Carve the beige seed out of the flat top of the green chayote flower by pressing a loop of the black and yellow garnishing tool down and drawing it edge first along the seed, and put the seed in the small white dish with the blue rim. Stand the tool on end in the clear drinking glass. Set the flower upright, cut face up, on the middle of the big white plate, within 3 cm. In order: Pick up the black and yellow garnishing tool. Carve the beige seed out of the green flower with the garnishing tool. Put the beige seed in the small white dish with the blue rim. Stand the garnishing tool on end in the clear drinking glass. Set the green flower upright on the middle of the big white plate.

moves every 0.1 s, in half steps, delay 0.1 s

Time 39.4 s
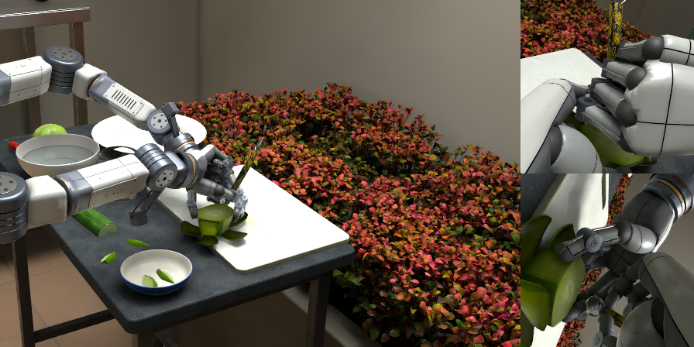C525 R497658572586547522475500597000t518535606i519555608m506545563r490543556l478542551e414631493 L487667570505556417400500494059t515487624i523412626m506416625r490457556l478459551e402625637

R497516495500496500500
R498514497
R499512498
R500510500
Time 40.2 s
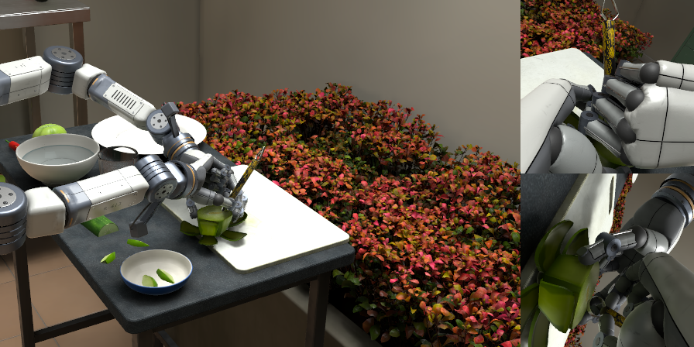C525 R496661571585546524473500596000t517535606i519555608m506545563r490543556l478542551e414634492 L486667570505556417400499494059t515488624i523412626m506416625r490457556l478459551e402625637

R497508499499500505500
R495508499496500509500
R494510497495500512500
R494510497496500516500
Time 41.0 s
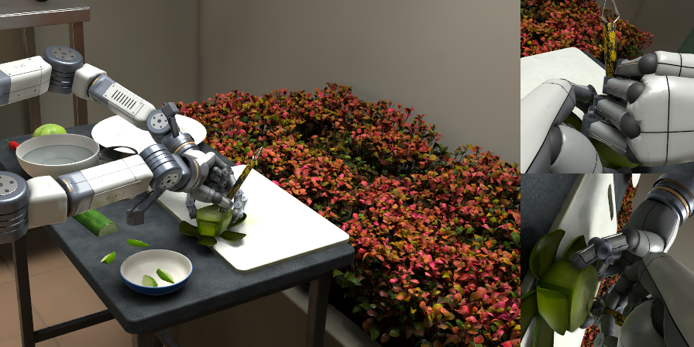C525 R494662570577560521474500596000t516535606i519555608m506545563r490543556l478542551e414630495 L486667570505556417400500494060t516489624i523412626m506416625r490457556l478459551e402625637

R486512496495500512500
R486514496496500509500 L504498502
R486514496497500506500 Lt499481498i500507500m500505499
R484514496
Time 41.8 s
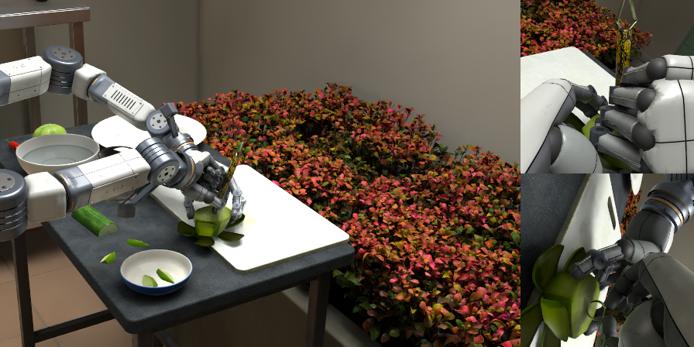C525 R490662569573566521473499596000t514535606i519555608m506545563r490543556l478542551e415628492 L486668569504556417400500494061t516491624i523413626m506417625r490457556l478459551e402625637

R484514496
R484514496498500504500t507515493m500500499l501500500
R484514496
R484514496
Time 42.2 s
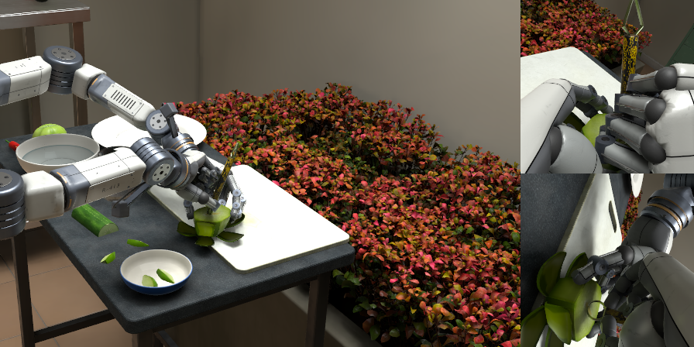C525 R488662568572566520474500596000t515535606i519555608m507545563r490543556l478542551e415626488 L486668569504556417400500495061t515491624i523413626m506417625r490457556l478459551e402625637

R485514495499500505500
R485514495
R487514494
R489508493
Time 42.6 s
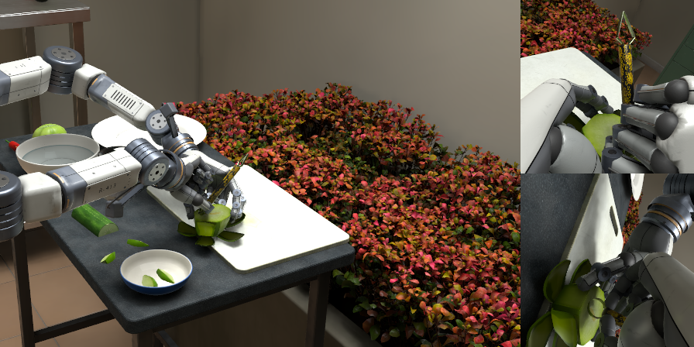C525 R485663567571568520474499596000t517535606i519555608m507545562r490543556l478542551e415626486 L486667569505556417400500494061t515491624i523413626m506417625r490457556l478459551e402625638

R494494494
R503478494498500501500
R515458486
R522450478
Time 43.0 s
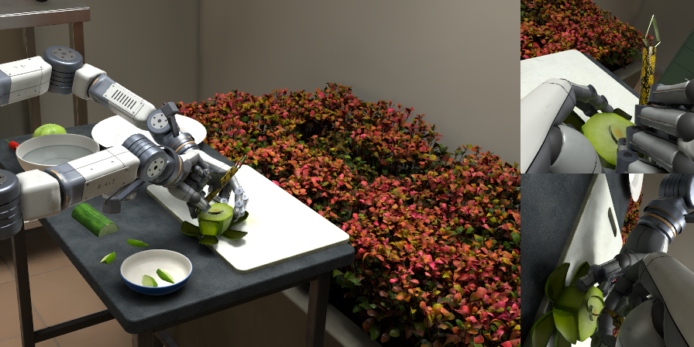C525 R486658565571568519474500596000t519535606i519555608m507545562r490543556l478542551e415624485 L487667570506556417400501494059t514488624i523412626m506416625r490457556l478459551e402625638

R528452469
R533458466501500497500
R530464468
R524472474 Lt502484498i500508500m500508499
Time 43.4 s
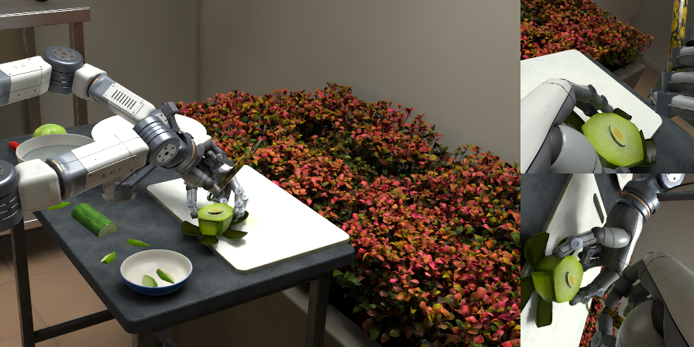C525 R492649559571567520474500596000t519535606i519555608m507545562r490543556l478542551e415622485 L487667570506556417400501494059t514488624i523412626m506415625r490457556l478459551e402625638

R518478480
R513484487
R508492493501500497500
hold
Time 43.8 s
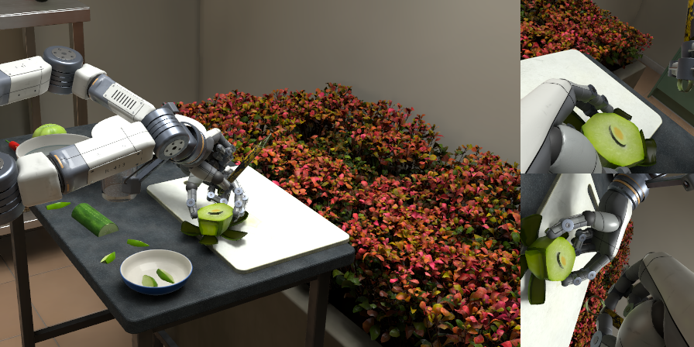C525 R495645555572567520473500596000t519535606i519555608m507545562r490543556l478542551e415620487 L487667570505556417400500494059t514488624i524412626m506416625r490457556l478459551e402625637

R500502500500500500500
hold
R500500500
R500498496 Lt501488499i499506500m500506499
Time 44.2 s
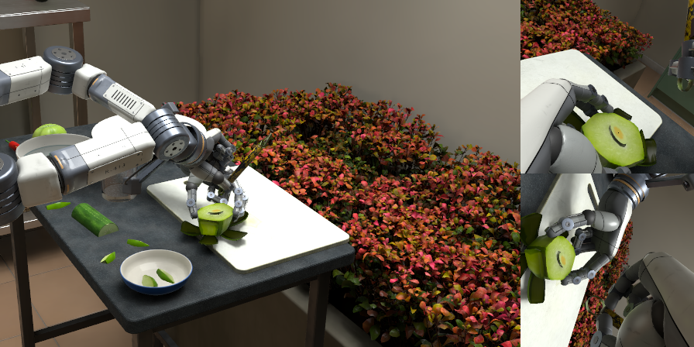C525 R495645555572567520473500596000t519535606i519555608m507545562r490543556l478542551e415620487 L487667570505556417400500494059t515488624i524412626m506416625r490457556l478459551e402625637

R494492478500502500500e495486468 Lt500496500i500502500m500502500
R487484454500504500500e493480441 Lt500501500i500499500m500499500
R482476430500506500500e485482420 Lt500503500i500497500m500497500
R477470414500506500500e481484413 Lt500505500i500495500m500495500
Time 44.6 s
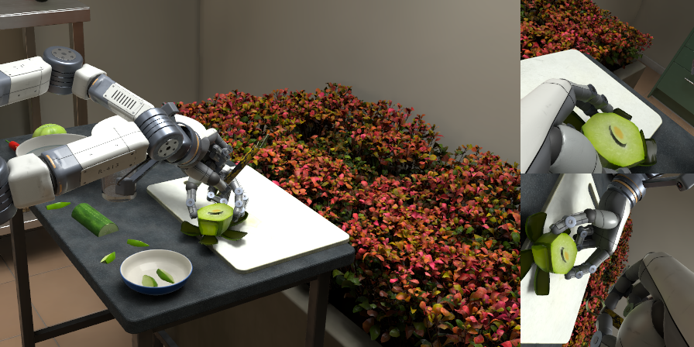C525 R493642546573567518476500597000t519535606i519555608m507545562r490543556l478542551e413617475 L487667570505556417400500494063t515490624i524410625m506414625r490457556l478459551e402625638

R476466405501506502500e472486414 Lt500519500i500487500m500483500r500501502l500501501
R476464400501508502500e464484416 Lr500502506l501502505
R474464401498508501500e463484426 Lt500512499m500490499r500500505l500501504
R476466408498506501500t501516492e462488436 L501498502i500501500r500501503l500501503
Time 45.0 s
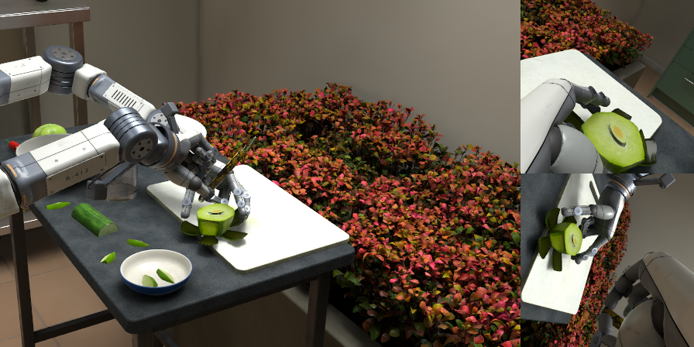C525 R487634524573567514481500598000t519535607i519555608m507545562r490543556l478542551e405613457 L487667570505556417400500494095t514508624i524397625m506398625r490459561l478460555e402625638

R480472423500504500500e465494449 L498486513i500502500m500501500r500500502l500500502
R484476433501504502500e473492462 L499472526r500500502
R488482452499504503500 L497456534r500500502l501500502
R492488467 L500440539501500502500r500500502
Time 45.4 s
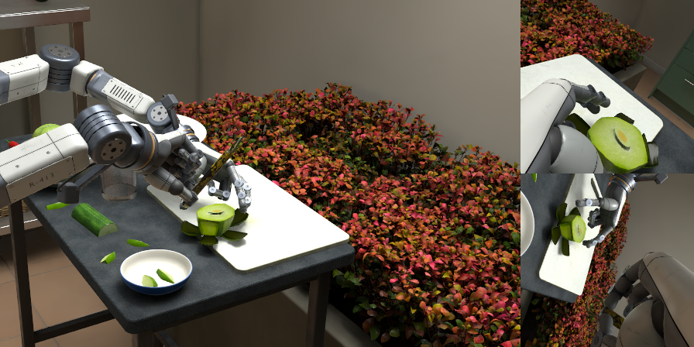C525 R483629509573567512485500599000t518535606i519555608m507545562r490543556l478542551e399612448 L486662575505556417400501494094t514508624i524399625m506399625r490459563l478460557e399624639

R495492484500502500500 L499440533r500500502l500500502
R499498494 L498450524r500500502l500500502
L499462517
L500472512r500501501
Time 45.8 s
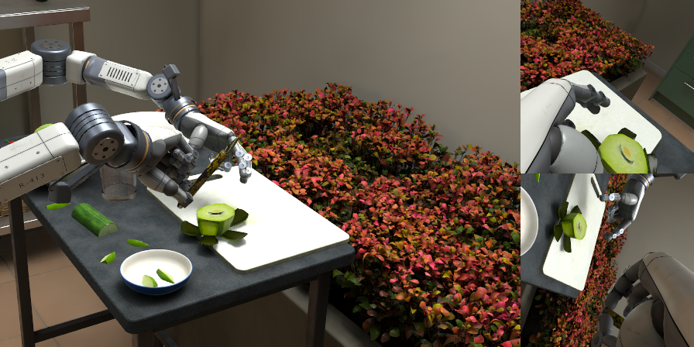C525 R483627507573567511485500599000t518535606i519555608m507545562r490543556l478542551e398612447 L486650581505556417400500494094t514508624i524399625m506399625r490459565l478461559e396622641

L501486506
hold
hold
hold
Lm500501500
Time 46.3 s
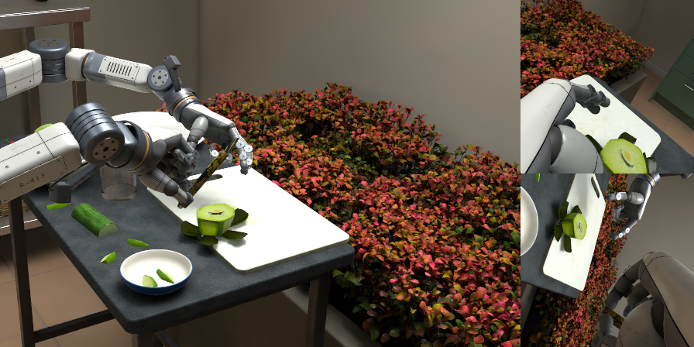C525 R483628507573567511485500599000t518535606i519555608m507545562r490543556l478542551e398612447 L486648581505556417400500494094t514508624i524399625m506399625r490460566l478461559e395622641

Lt500501500i497498500m499514499
Lt501503500i495497499m499542484
Lt501504499i493496498m500554461
Li494498499m501540454
Lm501517465
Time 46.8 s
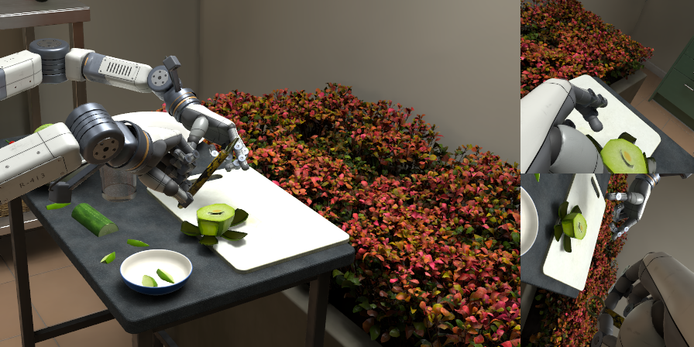C525 R483628507573567511485500599000t518535606i519555608m507545562r490543556l478542551e398612447 L486649581505556417400500494072t515511623i518399625m505448600r490460566l478461559e396622641

Lt500501500
Lm500501494
hold
Lm500500499
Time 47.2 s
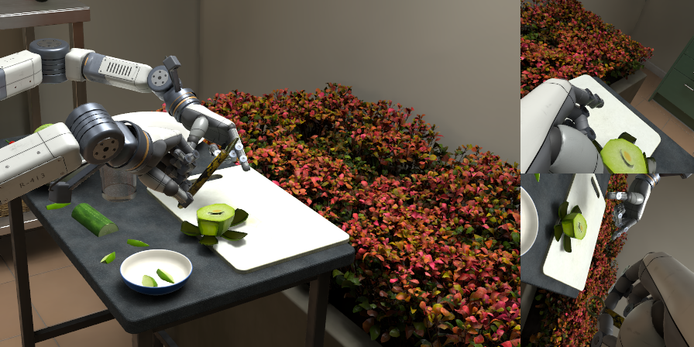C525 R483628507573567511485500599000t518535606i519555608m507545562r490543556l478542551e398612447 L486649581505556417400500494072t515512623i515395624m506456575r490460566l478461559e396622641

L501500497502506496500t500489501i500512501
L503500494508514493500
L504500491514526489500t500487501i500513500
L507502489520534483500t500490497i500512489
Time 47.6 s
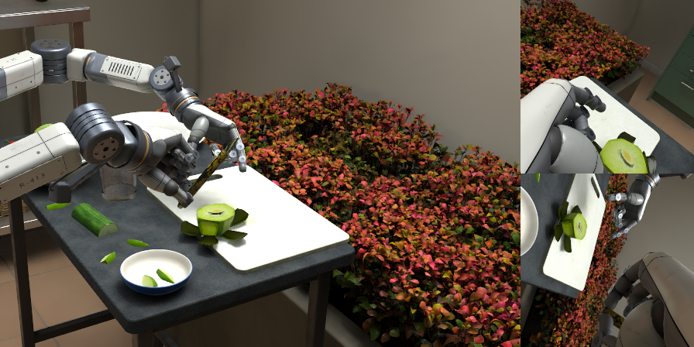C525 R483628507573567511485500599000t518535606i519555608m507545562r490543556l478542551e398612447 L486649580501559420400504502056t515502624i515406625m506456574r490460566l478461559e398622639

L508504486526542480500t500489490i500514483
L508502482529544478500t501487483i501511484
L506502483528546477500t500491485i501509491
L506502483528546477500t501489491i502510498
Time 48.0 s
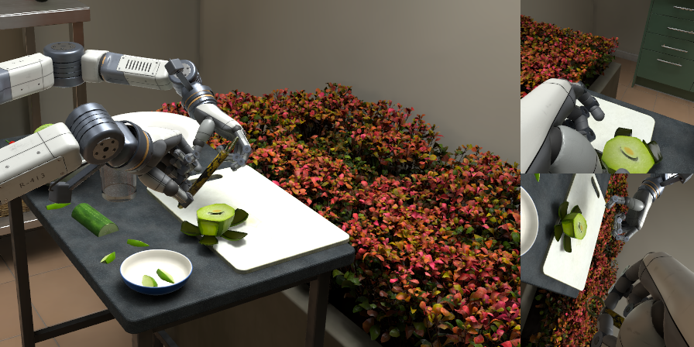C525 R483628507573567511485500599000t518535606i519555608m507545562r490543556l478542551e398612447 L487650578488575435407515534033t516487613i516423609m506456574r490460566l478461559e408621633

L506504483529546478500t501489497i501505500
L506504483529546478500t501491499i500505500
L506502483528546477500t500497498i501505498m500500499r500500499l501500499
L505502481528546477500t500502500i500502500m501500500r500500501l501500500
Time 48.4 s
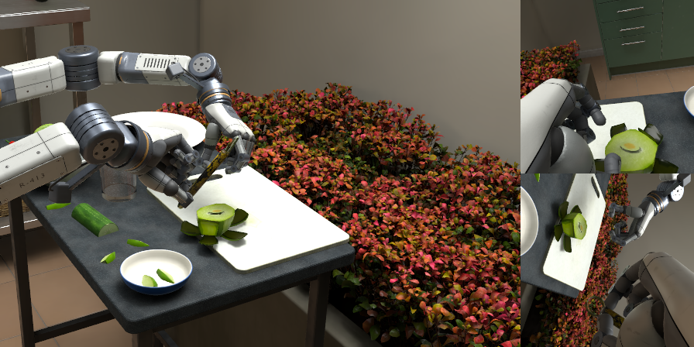C525 R483628507573567511485500599000t518535606i519555608m507545562r490543556l478542551e398612447 L488651575483589458429519568018t517476607i517430608m506456574r490460566l478461559e418620624

L505504481529546478500t500501500m500500501
L505504481529546478500t500498500i500502500m500500501r500500501
L503504482526546478500t501489497i502510496m500500497r500500497l500500498
L501508483526544478500t500498500i500499500m500500499r500500499l500501500
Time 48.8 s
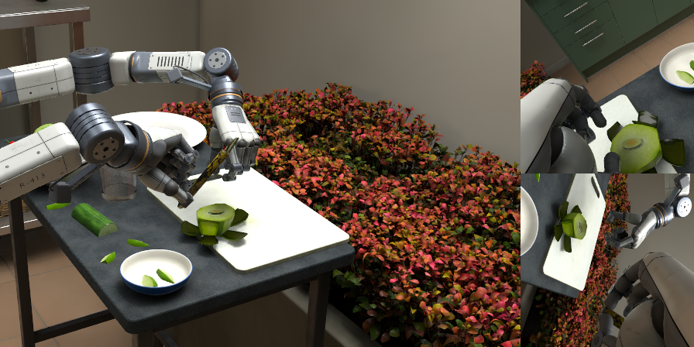C525 R483628507573567511485500599000t518535606i519555608m507545562r490543556l478542551e398612447 L489652571489598483460511591016t517476606i517433607m506456574r490460566l479461559e425617613

L501520486522536482500m500500501
L501536490516526488500m500500502l500500501e512500481
L501542495510516494500r500500501e506506490
L501538497t500501500e502512499
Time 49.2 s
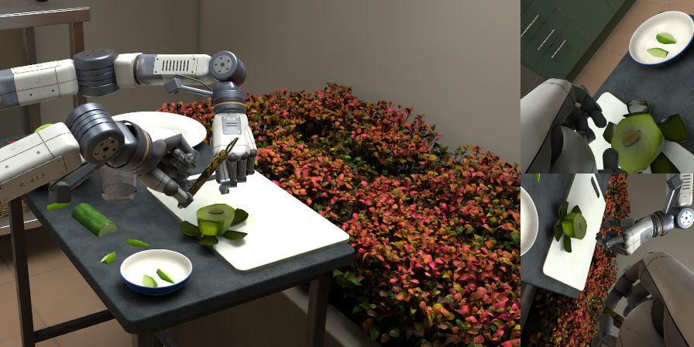C525 R483627507573567511485500599000t518535606i519555608m507545562r490543556l478542551e398611447 L490658569499600499484500599015t517474606i517432607m506456574r490460565l479461559e427617608

L500528500
hold
L500502500
hold
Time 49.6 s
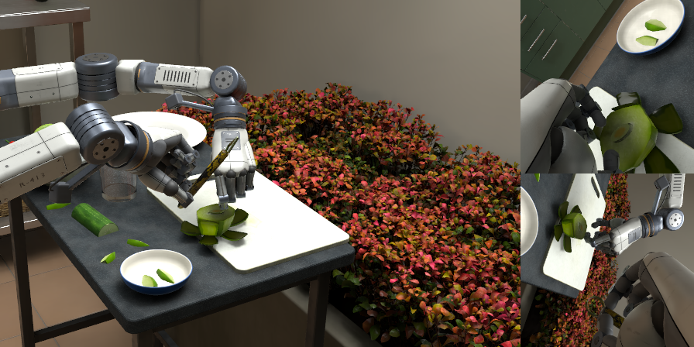C525 R483628507573567511485500599000t518535606i519555608m507545562r490543556l478542551e398611447 L490663569500600500485500599016t517475606i517431607m506456574r490460566l479461559e427618609

hold
L499504498499492498500
L495508496499482498500
L494514494500476500500
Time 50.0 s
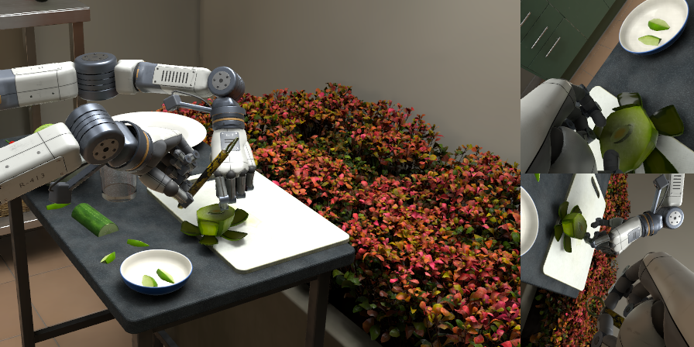C525 R483628507573567511485500599000t518535606i519555608m507545562r490543556l478542551e398611447 L490664569500600500479500598016t517475606i517431607m506456574r490460566l479461559e425619612

Rt501515492i504483487 L495516491500476500500
L497518495500484500500
L499516498500492500500
L500512500
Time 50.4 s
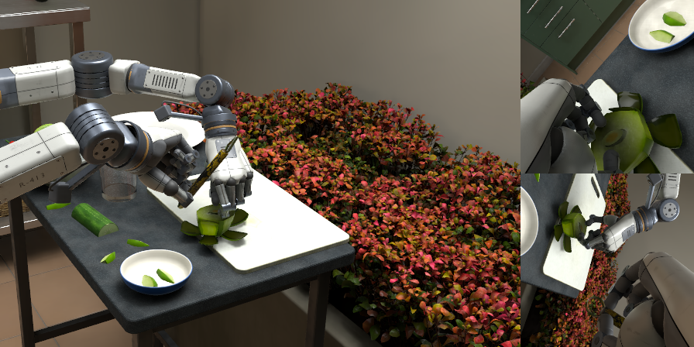C525 R483628507573567511485500599000t518535606i519555608m507545562r490543556l478542551e398611447 L489667567500600500466500594016t517475606i517431607m506456574r490460566l479461559e423620616

L500508500
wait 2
Li499499501
hold
Lt501495500i500504501
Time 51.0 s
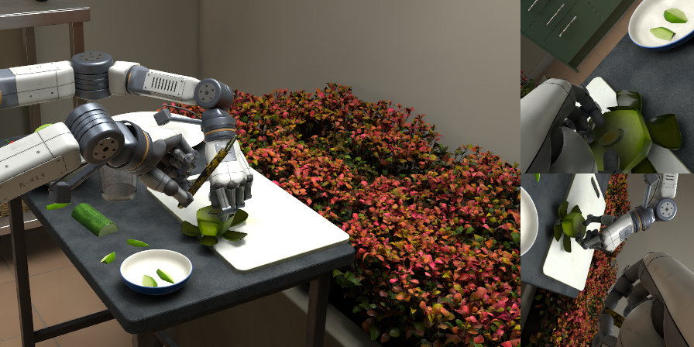C525 R483628507573567511485500599000t518535606i519555608m507545562r490543556l478542551e398611447 L489668567500600500466500594016t517475606i517432607m506456574r490460566l479461559e423620616

L498502501
L497502502
L497504502t500498500i500504501
Lt500499500i501504501
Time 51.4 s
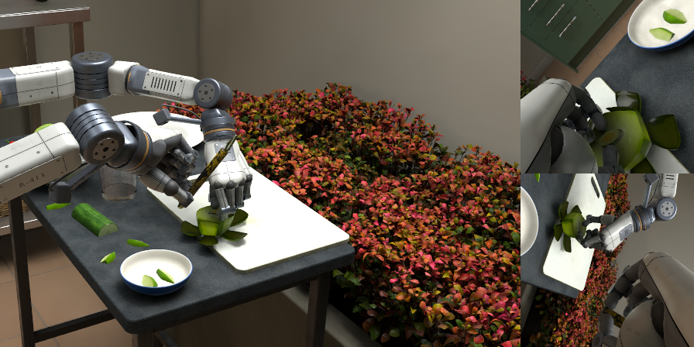C525 R483628507573567511485500599000t518535606i519555608m507545562r490543556l478542551e398611447 L489668567500600500466500594009t518470606i518436607m506456574r490460566l479461559e423620616

Lt500499500i501504500
Lt500497500i501505500
Lt500497500i500505500
Lt500496500
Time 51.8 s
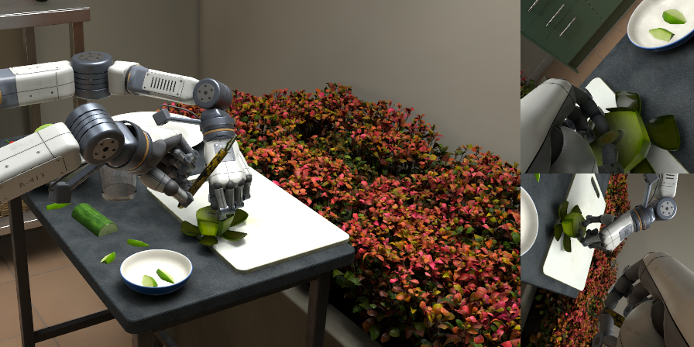C525 R483628507573567511485500599000t518535606i519555608m507545562r490543556l478542551e398611447 L489668567500600500466500594004t518467607i519441607m506456574r490460566l479461559e423620616

Lt500498500i500502501
Lt500499499i500501500m500500499r500500499
Lt500498498i500503498m500500497r500500497l500500497
Ll501500497
Lt501496498i501504498m500500497r500500497
Lt500497499m500500497r500500497l501499498
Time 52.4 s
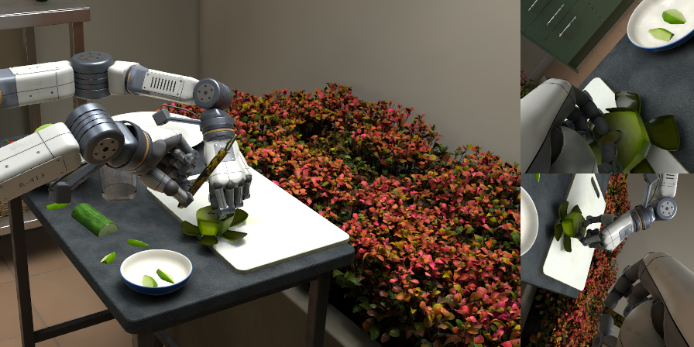C525 R483628507573567511485500599000t518535606i519555608m507545562r490543556l478542551e398611447 L489668567500600500466500594002t518466606i518442607m506456572r490460563l479461557e423620616

Lm500500497l500500498
Lm500500497r500500497l500500498
Li500504499m500500497l500500498
hold
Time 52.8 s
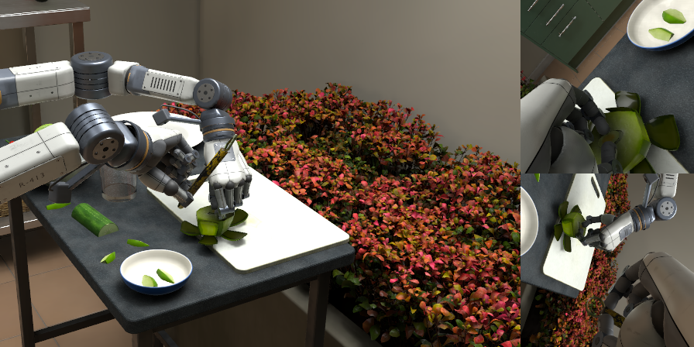C525 R483628507573567511485500599000t518535606i519555608m507545562r490543556l478542551e398611447 L489668567500600500466500594002t518466606i519442607m507456568r490460560l479461555e423620616

Lm500500497r500499498l500499498
hold
hold
L498498501m500499499r499499499l500499499
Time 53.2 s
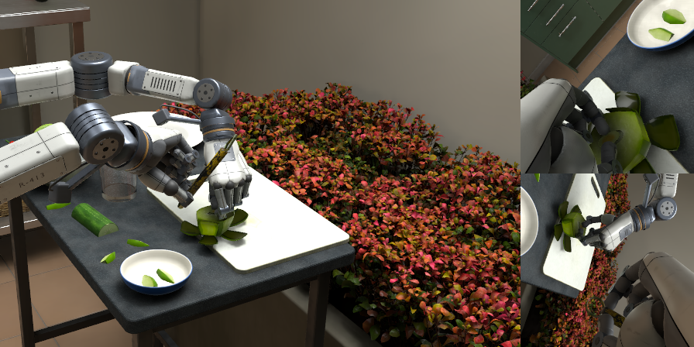C525 R483628507573567511485500599000t518535606i519555608m507545562r490543556l478542551e398611447 L489668567500600500466500594002t518466606i518443607m507456565r490459558l479460552e423620616

L498492501
L501486502
L503480501
L500476500
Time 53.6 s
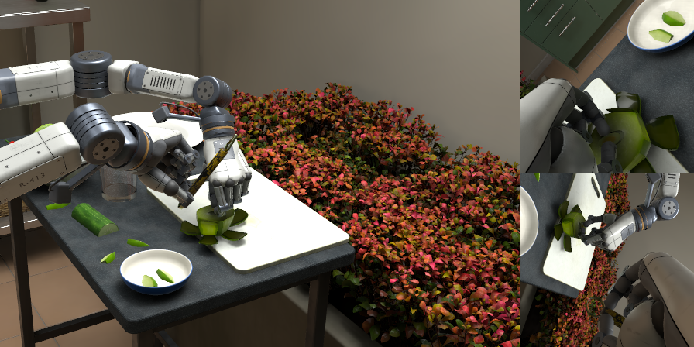C525 R483628507573567511485500599000t518535606i519555608m507545562r490543556l478542551e398611447 L488666568500600500466500594002t517466606i519444607m507455564r490459557l478459552e423619616

L500476500
L500486500
hold
L500500500
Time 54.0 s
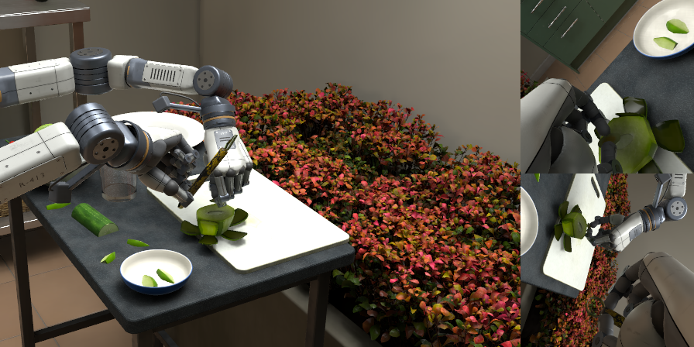C525 R483628507573567511485500599000t518535606i519555608m507545562r490543556l478542551e398611447 L488662568500600500466500594002t517466606i519444607m507455564r490459557l478459552e423618616

hold
L500496500
L498478497e499486498
L496462489e498478497
L481466460e496478498
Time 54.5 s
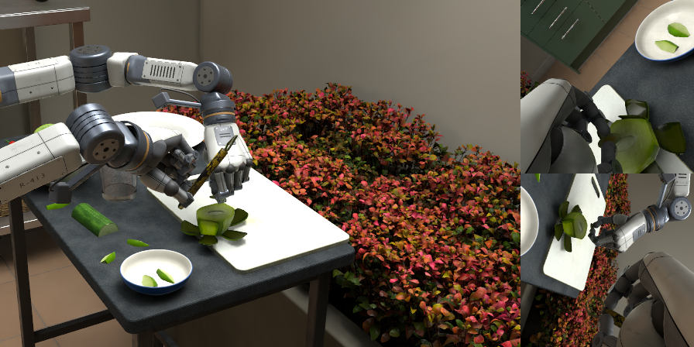C525 R483628507573567511485500599000t518535606i519555608m507545562r490543556l478542551e398612447 L488658567500600500466500594002t517466606i519444607m507455564r490459557l478459552e423615616

L465484433
L456498414
L455504408
L453508409499500498500
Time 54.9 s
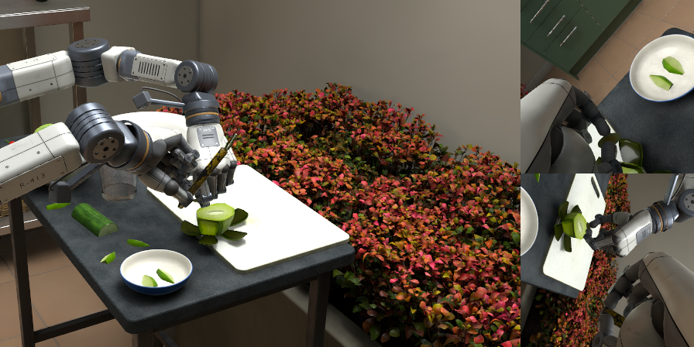C525 R483627507573567511485500599000t517535606i519555608m507545562r490543556l478542551e398612447 L479656549500600501467499594002t517466606i519444607m507455564r490459557l478459552e423613614

L452510407e510486478
L455510413e514482469
L458514418e515488466
L467528436e513500471
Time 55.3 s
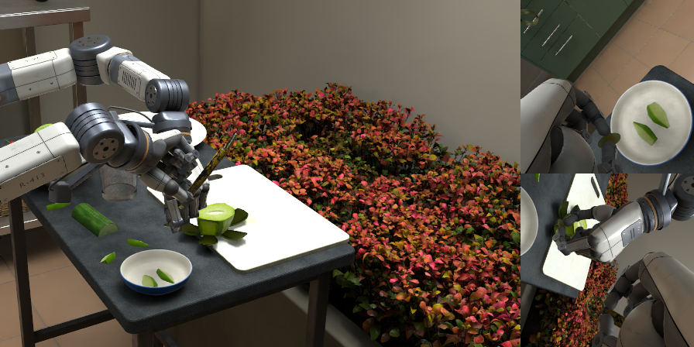C525 R483628507573567511485500599000t517535606i519555608m507545562r490543556l478542551e398612447 L469659530500600501467499594002t517466606i519444607m507455564r490459557l478459552e426610608

L479540457e509506481
L489544478
L497536495
L500520500
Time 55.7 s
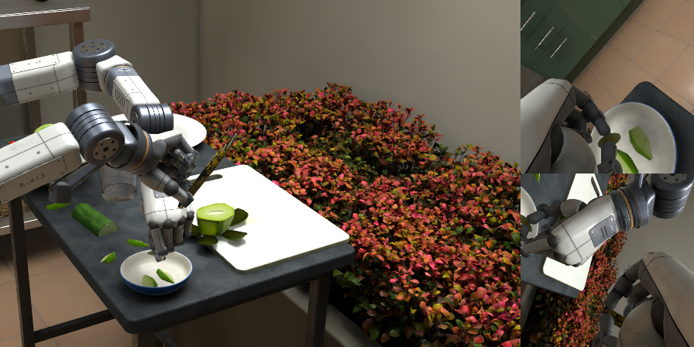C525 R483628507573567511485500599000t517535606i519555608m507545562r490543556l478542551e398612447 L466667524500600500466500594002t517466606i519444607m507455564r490459557l478459552e428612605

hold
hold
hold
L501510502
L501522502
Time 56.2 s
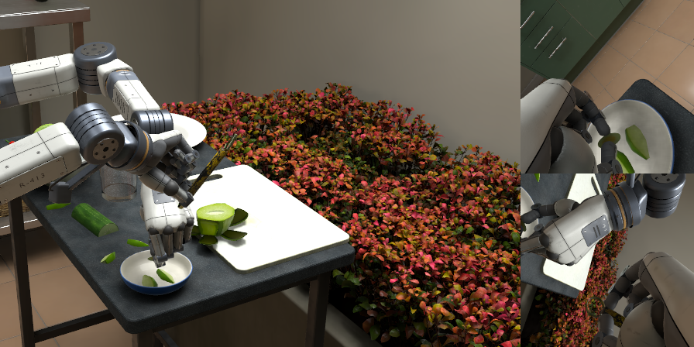C525 R483628507573567511485500599000t517535606i519555608m507545562r490543556l478542551e398612447 L466668524500600500466500594002t517466606i519444607m507455564r490459557l478459552e428613605

L501528502
L500528500
L500524500
L500520500
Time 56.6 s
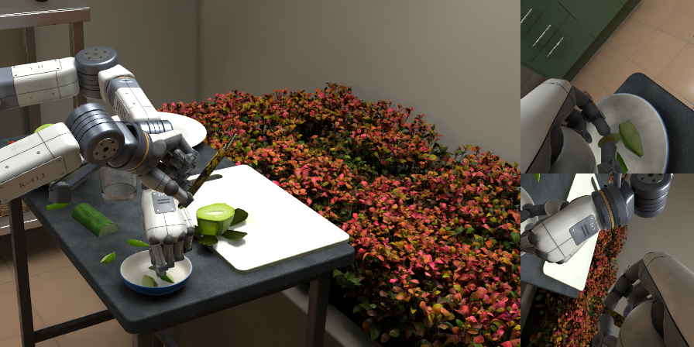C525 R483628507573567511485500599000t517535606i519555608m507545562r490543556l478542551e398612447 L466674524500600500466500594002t517466606i519444607m507455564r490459557l478459552e428616605

hold
L500504500
hold
hold
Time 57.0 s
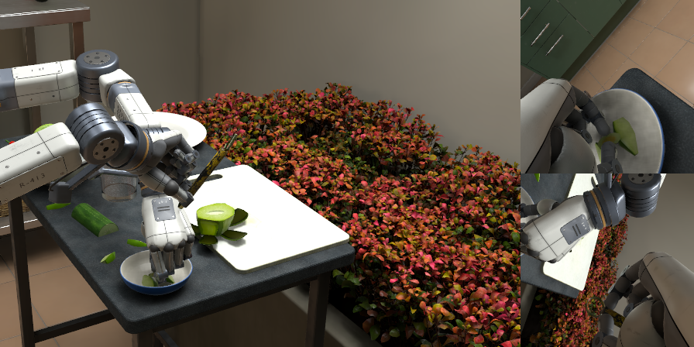C525 R483628507573567511485500599000t517535606i519555608m507545562r490543556l478542551e398612447 L467676524500600500466500594002t517466606i519444607m507455564r490459557l478459552e428617605

Lr500499500
Lt500499500i500501500
Lt500501500i500499500r500501500
Lt500504500i500496500r500501500
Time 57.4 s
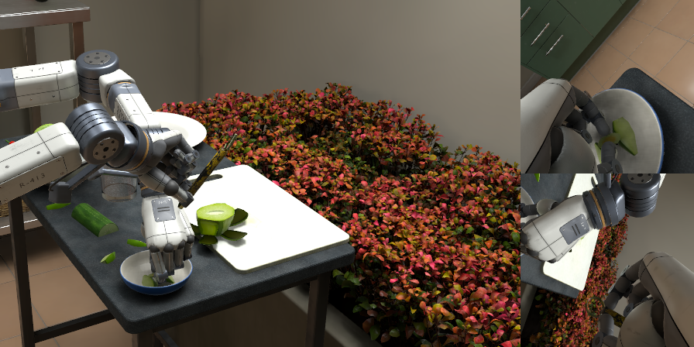C525 R483628507573567511485500599000t517535606i519555608m507545562r490543556l478542551e398612447 L466676524500600500466500594002t517466607i519444607m507455564r490458557l478459552e428617605

Lt500505500i499495500
Lt500503500i499494500m500501503r500500502l500501502
Lm500500506r500500504l500501504
Lm500500506l500501503
